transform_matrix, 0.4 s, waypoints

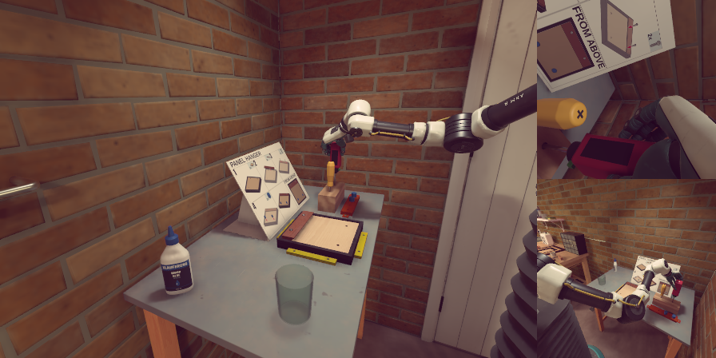R 433 -709 218, -22 -55 -81, 94 -33 -2, 37, tips 14 18 125, 21 70 126, 4 70 125, -12 70 122, -27 70 109. Base. Camera 578 384 448, 12 -95 -30, -99 -12 -4
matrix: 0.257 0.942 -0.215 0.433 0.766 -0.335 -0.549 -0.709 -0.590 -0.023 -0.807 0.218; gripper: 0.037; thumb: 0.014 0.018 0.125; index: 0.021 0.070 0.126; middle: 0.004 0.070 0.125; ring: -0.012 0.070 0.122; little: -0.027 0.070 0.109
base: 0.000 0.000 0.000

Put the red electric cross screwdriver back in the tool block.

matrix: 0.257 0.942 -0.215 0.432 0.765 -0.334 -0.551 -0.709 -0.591 -0.023 -0.807 0.185; gripper: 0.022; thumb: 0.014 0.035 0.122; index: 0.021 0.062 0.124; middle: 0.004 0.066 0.124; ring: -0.012 0.068 0.121
